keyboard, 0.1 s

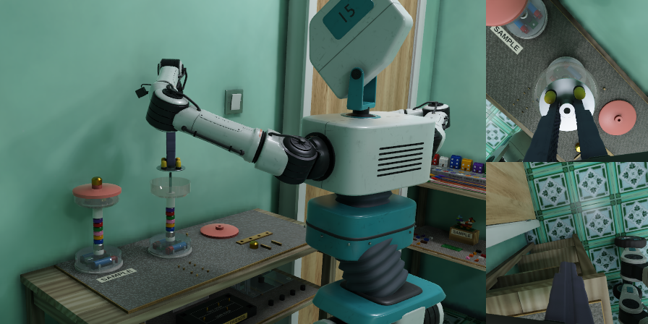R 357 514 1843, 0 100 0, 44 0 -90, 0. L -198 334 1528, 0 100 1, -16 -1 99, 21. Base. Camera 621, 1 21 98, 100 -3 0

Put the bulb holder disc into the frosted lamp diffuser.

L> f5 x21
